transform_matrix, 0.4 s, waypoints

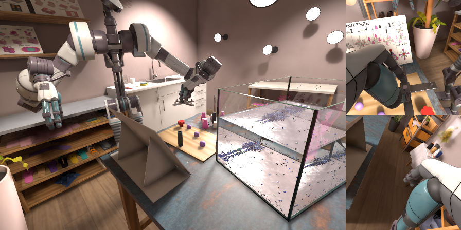R 447 -362 252, 0 0 -100, 100 0 0, 119, tips 21 -14 152, 30 130 154, 6 130 155. L 453 291 226, -43 -13 -90, -27 96 -1, 7, tips 22 -38 153, 27 -75 155, 9 -56 79. Camera 1261 -199 470, -84 42 -34, 47 88 -7
right matrix: 0.001 1.000 -0.001 0.447 1.000 -0.001 -0.001 -0.362 -0.001 -0.001 -1.000 0.252; gripper: 0.119; thumb: 0.021 -0.014 0.152; index: 0.030 0.130 0.154; middle: 0.006 0.130 0.155
left matrix: -0.864 -0.268 -0.426 0.453 -0.236 0.963 -0.128 0.291 0.445 -0.010 -0.896 0.226; gripper: 0.007; thumb: 0.022 -0.038 0.153; index: 0.027 -0.075 0.155; middle: 0.009 -0.056 0.079

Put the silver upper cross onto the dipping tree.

right matrix: 0.001 1.000 -0.001 0.447 1.000 -0.001 0.000 -0.363 0.000 -0.001 -1.000 0.252
left matrix: -0.890 0.042 -0.454 0.456 0.041 0.999 0.011 0.336 0.454 -0.009 -0.891 0.246; gripper: 0.000; thumb: 0.029 -0.066 0.143; index: 0.029 -0.047 0.144; middle: 0.009 -0.055 0.079
